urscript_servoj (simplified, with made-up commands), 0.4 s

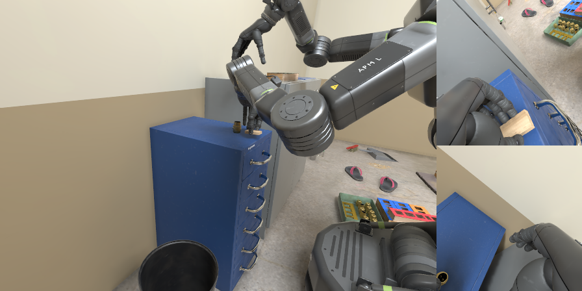R joints 99 11 -58 92 44 -106 61, 605 0 881, 0 0 -100, 100 0 0, 96, tips 15 -12 123, 21 106 124, 4 106 125, -13 107 122, -28 104 102. L joints 61 29 -43 94 77 -82 -45, 524 81 653, 0 0 -100, -1 100 0, 23, tips 15 -26 125, 21 -64 126, 4 -65 126, -12 -61 121, -28 -60 109. Torso joints 108. Camera 233 797 860, 49 -81 -34, -85 -53 4
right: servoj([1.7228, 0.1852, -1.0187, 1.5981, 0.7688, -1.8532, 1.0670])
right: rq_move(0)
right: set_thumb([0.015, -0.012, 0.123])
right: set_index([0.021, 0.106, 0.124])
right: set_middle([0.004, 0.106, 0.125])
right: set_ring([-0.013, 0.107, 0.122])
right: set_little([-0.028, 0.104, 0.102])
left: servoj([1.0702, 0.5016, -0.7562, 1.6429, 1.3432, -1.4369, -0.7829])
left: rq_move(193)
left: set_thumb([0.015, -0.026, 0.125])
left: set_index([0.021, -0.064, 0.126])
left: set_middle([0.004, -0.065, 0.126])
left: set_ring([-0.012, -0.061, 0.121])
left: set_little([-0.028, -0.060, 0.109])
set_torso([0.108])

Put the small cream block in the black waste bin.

right: servoj([1.7217, 0.1851, -1.0192, 1.5981, 0.7684, -1.8523, 1.0670])
left: servoj([1.0890, 0.5076, -0.7462, 1.6575, 1.3590, -1.4606, -0.7642])
left: rq_move(231)
left: set_thumb([0.016, -0.041, 0.121])
left: set_index([0.021, -0.055, 0.124])
left: set_middle([0.004, -0.061, 0.124])
left: set_ring([-0.012, -0.059, 0.121])
